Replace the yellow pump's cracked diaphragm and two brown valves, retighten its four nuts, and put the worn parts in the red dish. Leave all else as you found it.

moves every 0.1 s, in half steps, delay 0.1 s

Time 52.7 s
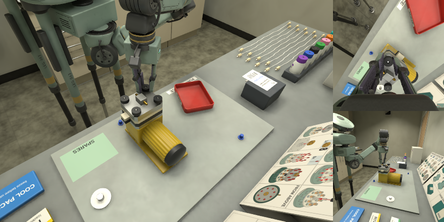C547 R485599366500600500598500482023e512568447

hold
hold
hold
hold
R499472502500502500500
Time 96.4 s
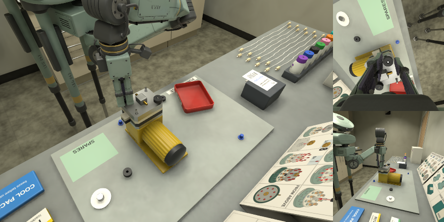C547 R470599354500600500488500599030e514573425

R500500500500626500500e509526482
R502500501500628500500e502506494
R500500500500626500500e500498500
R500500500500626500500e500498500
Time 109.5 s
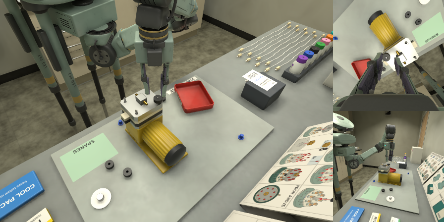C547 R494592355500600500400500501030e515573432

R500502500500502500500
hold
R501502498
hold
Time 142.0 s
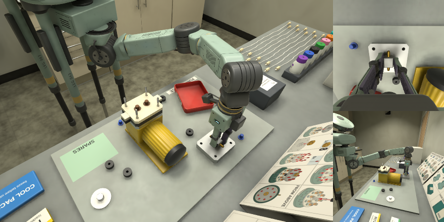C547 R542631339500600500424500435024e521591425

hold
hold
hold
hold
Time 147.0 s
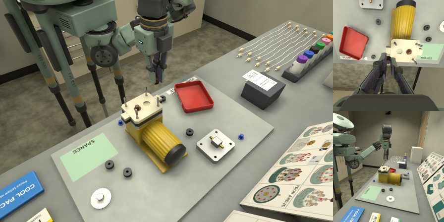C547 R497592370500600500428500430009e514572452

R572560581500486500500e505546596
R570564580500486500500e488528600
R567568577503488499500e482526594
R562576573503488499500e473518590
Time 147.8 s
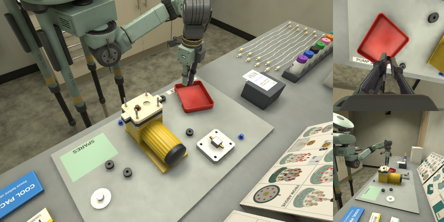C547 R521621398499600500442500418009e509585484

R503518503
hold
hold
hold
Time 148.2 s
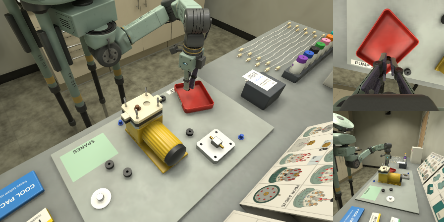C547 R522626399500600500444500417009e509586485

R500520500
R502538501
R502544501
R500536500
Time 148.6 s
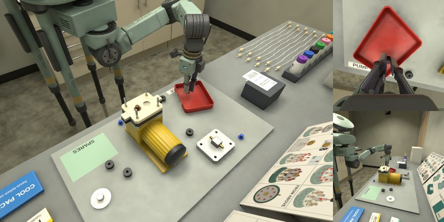C547 R523632399500600500444500417009e510589486

R500522500
R500510500500500500511
hold
hold
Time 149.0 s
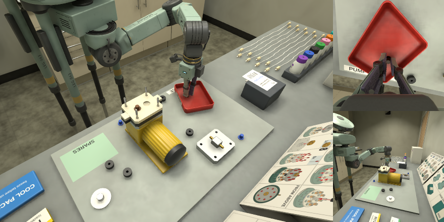C547 R523635399500600500444500417014e510591486

hold
hold
hold
R500474500500502500500
R499446497
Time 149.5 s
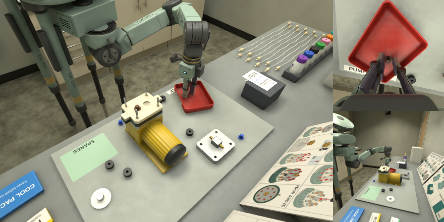C547 R523634399500600500444500417020e510590486

R489414489500506500500
R480400480500508500500
R465394461500510500500e498436454
R451404448500510500500
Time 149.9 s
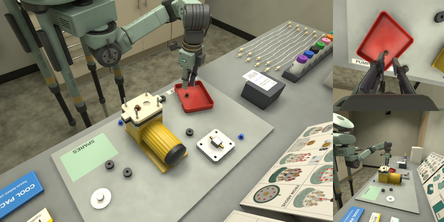C547 R520616396500600500440500420020e509580480

R439414434500510500500
R432424425500512500500
R428436419500512500500e496444415
R423444415500510500500e502460404
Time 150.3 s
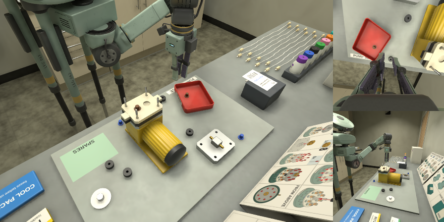C547 R508599383500600500434500425020e509568465

R419450414500510500500e507474396
R421458415499512502500e503480394
R420468412499512502500e502490387
R423480415500510500500e496494392
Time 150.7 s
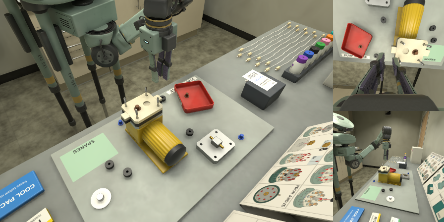C547 R491589365500600501428500430020e510563442

R438508432498508499500
R456534452498506499500
R478556474
R493560491499504502500
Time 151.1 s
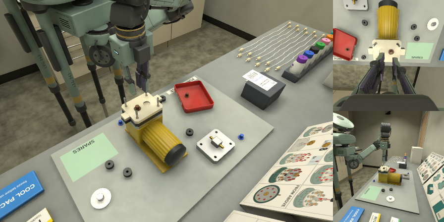C547 R479592352501600501425501434020e509564430

R498542499
R500518500
hold
R502502501
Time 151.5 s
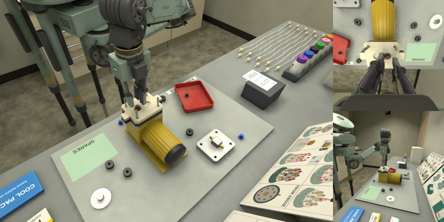C547 R479599352500600500424500435020e511567431

hold
hold
hold
R500512500
R500524500
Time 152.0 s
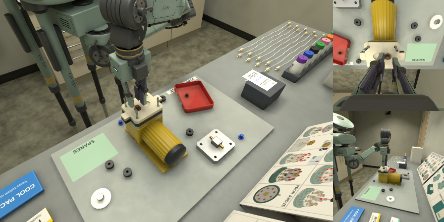C547 R479600352500600500424500435020e512568431

R502526501
R502520501500498500487
R500512500
R500508500
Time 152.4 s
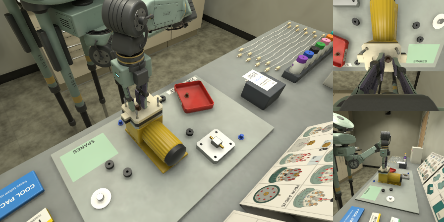C547 R479604352500600500424500435018e513570431

hold
hold
hold
R500478500500500500497
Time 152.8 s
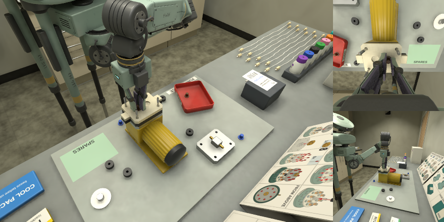C547 R479605352500600500424500435009e513570431

R500452500500500500497e485476499
R498434499498502499497e480468497
R499434502500502500497
R504440506500500500497
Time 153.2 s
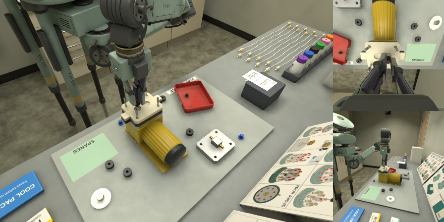C547 R479595352500600500424500435009e510565431

R514448514
R537470537
R560496561
R578522576500498500500e525534582
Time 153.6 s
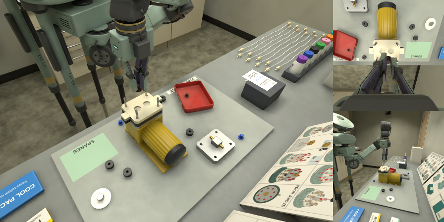C547 R484587357500600500424500435009e511565437

R582536582500492500500e523540592
R582542582502472501500e513536597
R585546586502450501500
R582550582503440499500
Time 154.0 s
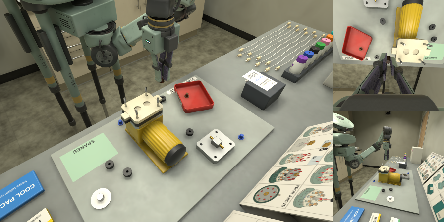C547 R501594374499600499433499426009e514573457

R582554582501438498500
R579558579501438498500
R577562578500438500500e478526586
R574572575502438501500
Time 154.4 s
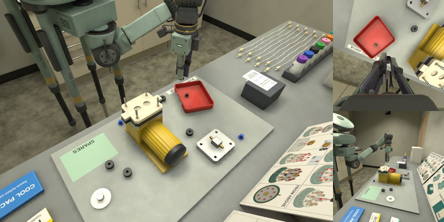C547 R518605390500600500471500404009e511579476

R565576567502440501500
R546580547501448498500
R531574531501456498500
R512546513501476498500
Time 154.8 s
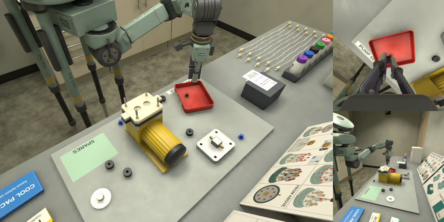C547 R530621403500600500511500401009e507585487

R505520504500490500500
hold
hold
hold
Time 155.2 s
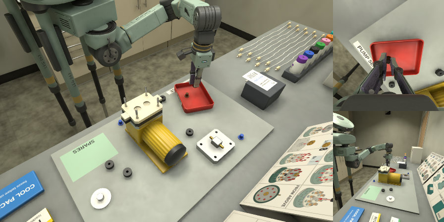C547 R531625404500600500519500402009e507586488

R502520501
R504538501
R504544500
R503536499
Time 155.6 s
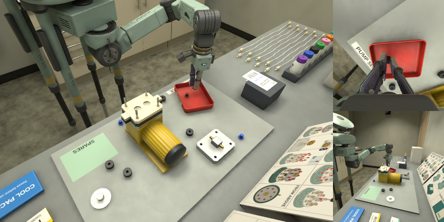C547 R531630404500600500518500402009e508589489

R500524500
R500510500500500500511
hold
hold
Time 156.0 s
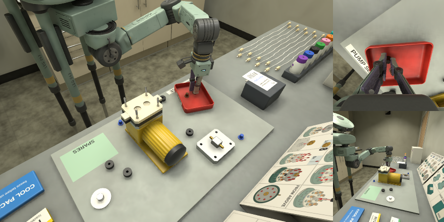C547 R531635404500600500518500402010e508591489

hold
hold
hold
R500474500
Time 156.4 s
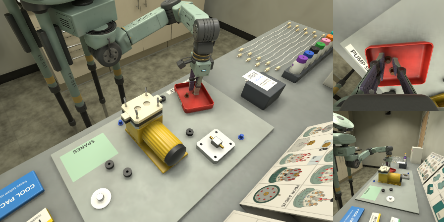C547 R531634404500600500518500402020e508591489

R498444499500496500540
R492410493501486498540
R484392485501478498540e486430475
R471384470500472500540e484420464
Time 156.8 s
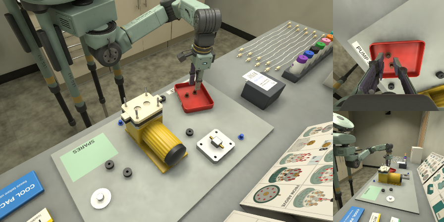C547 R530622403500600500524500403031e507582486

R455390455500470500540e483420453
R440410439500472500540
R429426428500472500540e504452433
R420442418500470500538e516470425
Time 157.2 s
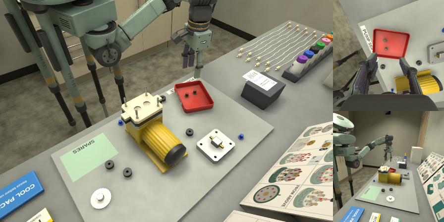C547 R520601393501600500543500410066e505567475

R415458414500470500500e523484415
R412470411499472502500e524492407
R410480411499474502500e523496400
R410492409500484500500e515496397
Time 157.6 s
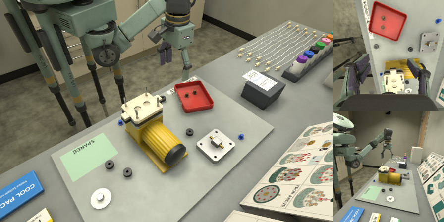C547 R503592375500600500561500421100e509565456

R410502411e516508390
R421524421e514514407
R438544438497500501500e509514435
R465560463
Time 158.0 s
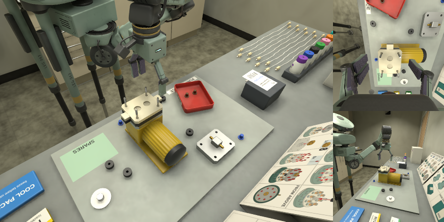C547 R486594358501600501565500424100e511566437

R487564484
R499546497
R502520501
R500504500
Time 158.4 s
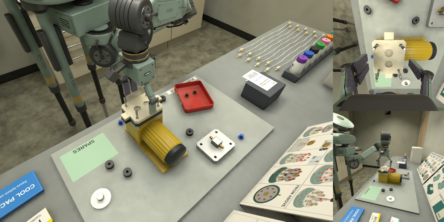C547 R483605355501600500565500424100e513569436

R500502500
hold
hold
hold
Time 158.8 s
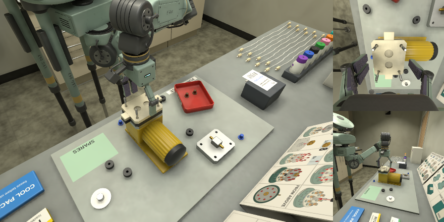C547 R482605355500600500565499424100e513569436

R500516500
R500532500
R502536501
R502528501502500501478
R500516500
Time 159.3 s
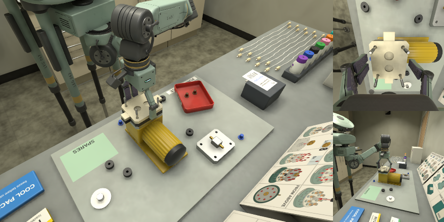C547 R483611355500600500565500424100e515572436

R499508497500500500500
hold
hold
hold
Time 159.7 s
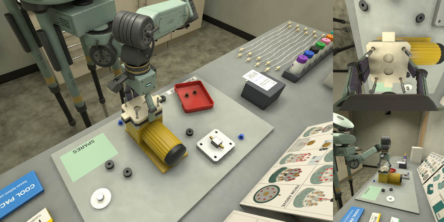C547 R483612355500600500565500424086e515572436

R500482500
R500464500
R499450502
R499450502
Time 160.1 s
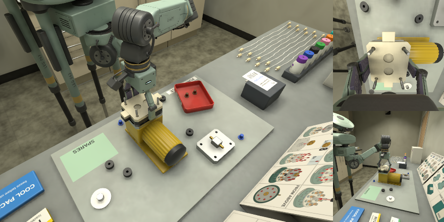C547 R483608355500600500565500424086e513570436

R500448500
R500448500
R500452500
R496452499
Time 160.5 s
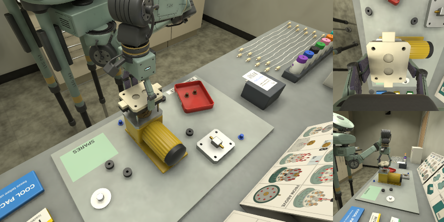C547 R483598355500600500565500424086e511566435

R478456490e492496469
R456462481e490498452
R423474465e479488437
R397486455e474490415
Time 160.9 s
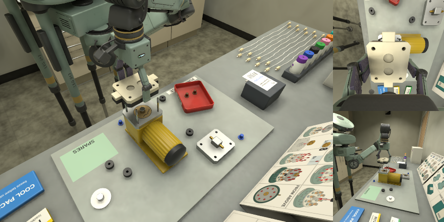C547 R477589352500600500565500424086e508564426

R384504450e472498408
R386522451e476518399
R405552458e484528417
R419582465
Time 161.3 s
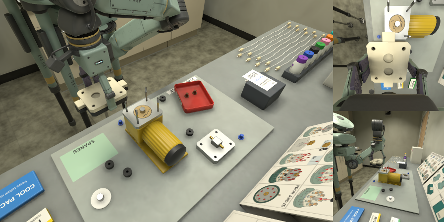C547 R454591342501600500565500424086e503566407

R441606474
R458620482
R474624488
R486626492
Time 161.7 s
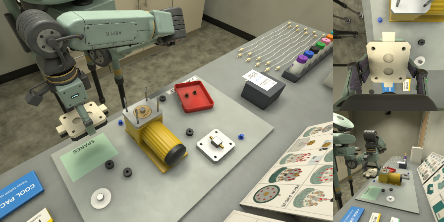C547 R442613337501600500565500424086e504573399

R495612496
R498588499
R500552500
hold
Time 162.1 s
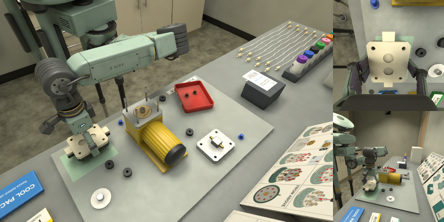C547 R441634336500600500565500424086e507581397

hold
R501498503
R499500502
R500510500
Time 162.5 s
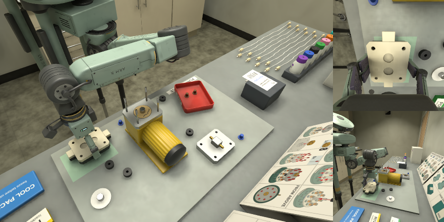C547 R441635336500600500565500424086e507581398

R501518498
R501516498
R500508500500498500511
hold
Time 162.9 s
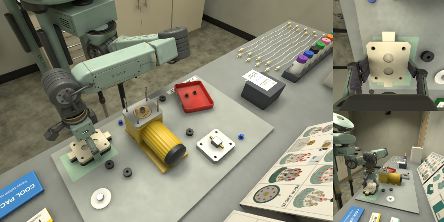C547 R441638336500600500565500424086e507582397

R500500500500500500500
hold
R500500500
hold
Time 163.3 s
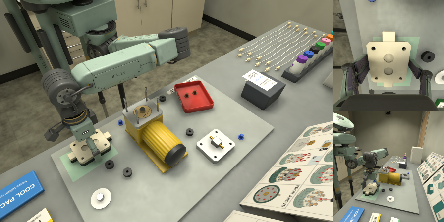C547 R441638336500600500565500424097e507582397

hold
R502468501
R504430501
R509396504
R516386508500506500500
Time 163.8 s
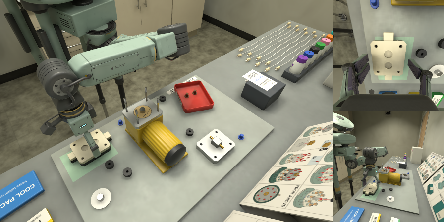C547 R442626337500600500565500424097e506577399

R529378513500532500500
R540380519500564500460
R557388526500588500460
R572404531503598499460
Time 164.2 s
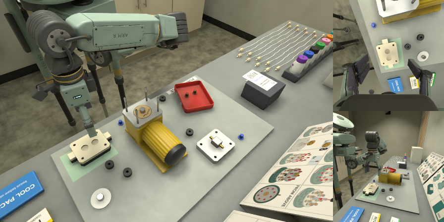C547 R449602340499600499533499405093e506574403

R592422539503604499460e520498544
R601442544501604498460e518472582
R610462548501602498460e519466603
R606482546501598498464e519480597
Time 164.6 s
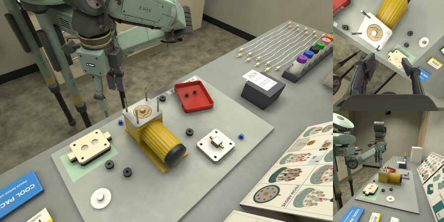C547 R469589349500600499462499408059e510571417

R588508538501584498500e522504572
R557530526500562500500e522524543
R529550513502536501500e521532523
R511560504
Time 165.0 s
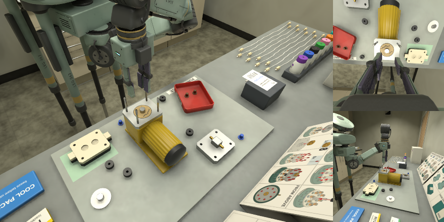C547 R482594355499600500425499434032e515574428

R500562500501502498500
R499558497
R500540500
R500518500
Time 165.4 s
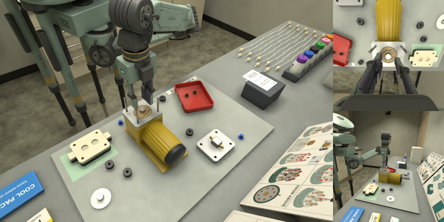C547 R483605355500600500424500435032e518580429

hold
hold
hold
R500512500
R500524500e501498513
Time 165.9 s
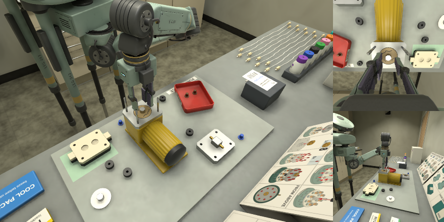C547 R482606355500600500424500435032e518580430

R500528500e497488518
R500520500500500500479e496484518
R500512500e498492510
R500506500
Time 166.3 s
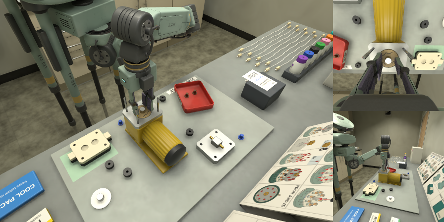C547 R482611355500600500424500435027e517578432

hold
R500502500
hold
hold
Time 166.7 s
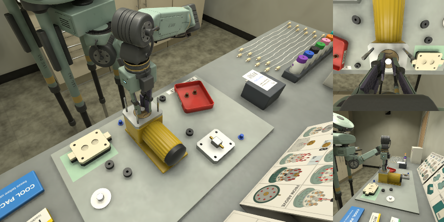C547 R482611355500600500424500435016e518578433

R500476500
R500452500500500500490
R500434500
R500432500
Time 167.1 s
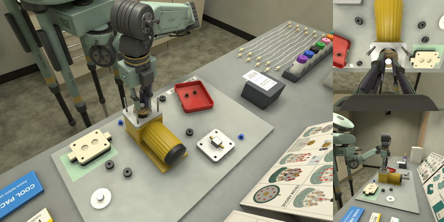C547 R482603355500600500424500435016e516575432

R500434500
R501436503
R510444508
R525460518e494486517
